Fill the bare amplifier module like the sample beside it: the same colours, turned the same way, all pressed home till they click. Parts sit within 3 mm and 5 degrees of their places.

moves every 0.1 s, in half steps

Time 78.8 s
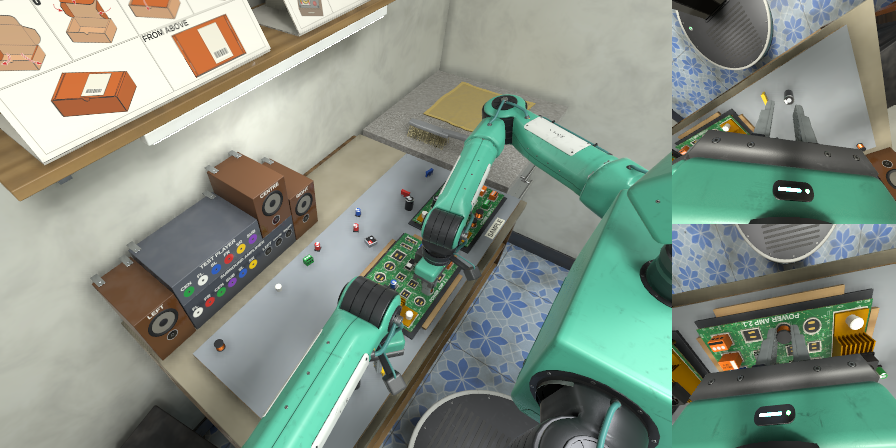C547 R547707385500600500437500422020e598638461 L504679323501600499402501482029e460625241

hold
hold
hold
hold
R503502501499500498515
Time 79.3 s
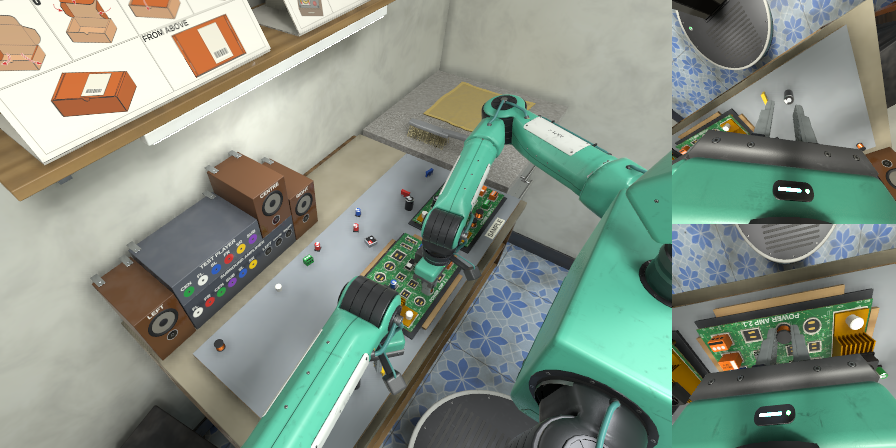C547 R547707385500600500437500422020e598638461 L504679323501600499402500482029e460625241

hold
hold
hold
R503480498
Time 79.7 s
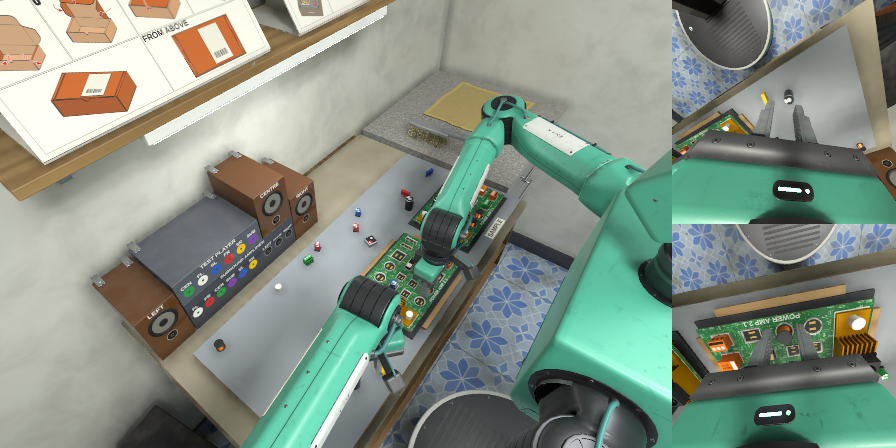C547 R547708385501600500437500422035e598638461 L504679323501600499402501482029e460625241

R502448499
R492442511501502502500
R476468534501508502500
R456492561500516500500
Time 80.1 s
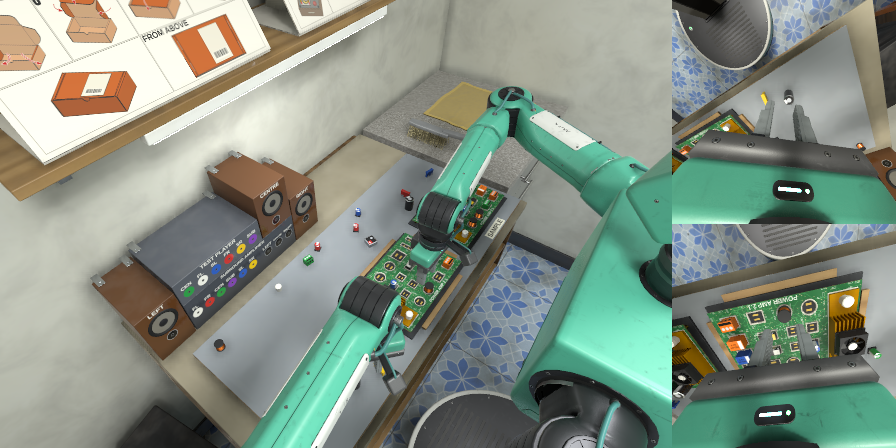C547 R543699390501600500434500425035e599633462 L504679323501600499402500482029e460625241

R439500584500520500500
R430500596500522500500
R426500598500524500500e509494504
R426502598501526502500
